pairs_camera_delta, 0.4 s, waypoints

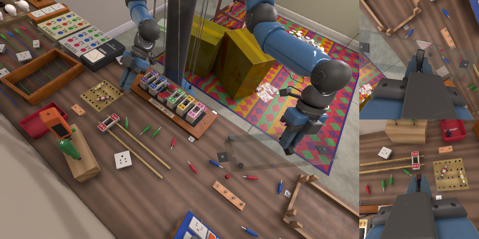R -215 -133 707, -48 84 26, -81 -54 23, 13. L 337 73 561, -6 78 62, -99 4 -15, 18. Base. Camera 1529, 11 -52 -85

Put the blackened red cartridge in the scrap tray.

R: position x=-146 y=+28 z=-36 rotation rx=+0.1 ry=-1.7 rz=-2.4 grip=-13 | L: position x=+0 y=-1 z=-1 rotation rx=-0.1 ry=+0.0 rz=+0.0 grip=-18 | base forward=+0 left=+0 turn_left=+0.0
